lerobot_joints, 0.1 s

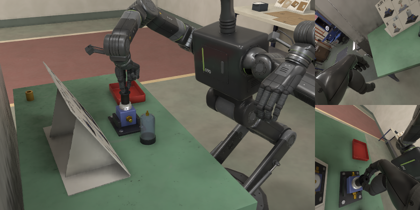R joints 131 -4 -129 58 -40 115 0, 499 -66 157, 0 0 -100, -72 -70 0, 19, tips 15 30 124, 23 64 125, 6 64 124, -10 40 63, -21 39 57. L joints 18 81 44 115 89 -107 20, 350 458 241, 0 0 -100, -100 0 0, 52, tips 15 -13 124, 21 -80 125, 4 -80 125, -12 -81 122, -28 -83 109. Torso joints 185. Base. Camera 1033 918 652, -51 -73 -45, -82 57 0
{"right_j1.pos": 131.3, "right_j2.pos": -3.7, "right_j3.pos": -129.5, "right_j4.pos": 57.9, "right_j5.pos": -39.8, "right_j6.pos": 115.5, "right_j7.pos": 0.4, "right_grip.pos": 20, "right_thumb_x.pos": 15.2, "right_thumb_y.pos": 29.8, "right_thumb_z.pos": 123.7, "right_index_x.pos": 23.3, "right_index_y.pos": 64.2, "right_index_z.pos": 124.7, "right_middle_x.pos": 6.0, "right_middle_y.pos": 63.9, "right_middle_z.pos": 124.2, "right_ring_x.pos": -9.7, "right_ring_y.pos": 40.0, "right_ring_z.pos": 63.3, "right_little_x.pos": -21.3, "right_little_y.pos": 39.2, "right_little_z.pos": 57.2, "left_j1.pos": 18.2, "left_j2.pos": 80.6, "left_j3.pos": 43.7, "left_j4.pos": 115.5, "left_j5.pos": 89.0, "left_j6.pos": -107.5, "left_j7.pos": 19.7, "left_grip.pos": 54, "left_thumb_x.pos": 14.9, "left_thumb_y.pos": -13.4, "left_thumb_z.pos": 124.2, "left_index_x.pos": 21.0, "left_index_y.pos": -80.3, "left_index_z.pos": 125.4, "left_middle_x.pos": 4.1, "left_middle_y.pos": -80.2, "left_middle_z.pos": 125.2, "left_ring_x.pos": -12.4, "left_ring_y.pos": -81.2, "left_ring_z.pos": 121.6, "left_little_x.pos": -27.5, "left_little_y.pos": -83.0, "left_little_z.pos": 109.3, "t1.pos": 184.5, "forward.pos": 0.0, "left.pos": 0.0, "turn_left.pos": 0.0}

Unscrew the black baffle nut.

{"right_j1.pos": 132.8, "right_j2.pos": -2.2, "right_j3.pos": -125.5, "right_j4.pos": 65.3, "right_j5.pos": -49.8, "right_j6.pos": 113.5, "right_j7.pos": -10.9, "right_grip.pos": 4, "right_thumb_x.pos": 17.2, "right_thumb_y.pos": 52.1, "right_thumb_z.pos": 115.9, "right_index_x.pos": 22.4, "right_index_y.pos": 53.4, "right_index_z.pos": 121.8, "right_middle_x.pos": 5.9, "right_middle_y.pos": 54.0, "right_middle_z.pos": 120.3, "right_ring_x.pos": -9.7, "right_ring_y.pos": 40.0, "right_ring_z.pos": 60.2, "right_little_x.pos": -20.3, "right_little_y.pos": 40.2, "right_little_z.pos": 55.2, "left_j1.pos": 18.3, "left_j2.pos": 80.7, "left_j3.pos": 43.8, "left_j4.pos": 115.5, "left_j5.pos": 89.1, "left_j6.pos": -107.6, "left_j7.pos": 19.8, "left_grip.pos": 54, "left_thumb_x.pos": 15.4, "left_thumb_y.pos": -13.0, "left_thumb_z.pos": 124.2, "left_index_x.pos": 20.9, "left_index_y.pos": -80.5, "left_index_z.pos": 125.4, "left_middle_x.pos": 4.1, "left_middle_y.pos": -79.8, "left_middle_z.pos": 125.4, "left_ring_x.pos": -12.4, "left_ring_y.pos": -80.4, "left_ring_z.pos": 121.6, "left_little_x.pos": -27.6, "left_little_y.pos": -83.0, "left_little_z.pos": 109.3, "t1.pos": 184.2, "forward.pos": 0.0, "left.pos": 0.0, "turn_left.pos": 0.0}
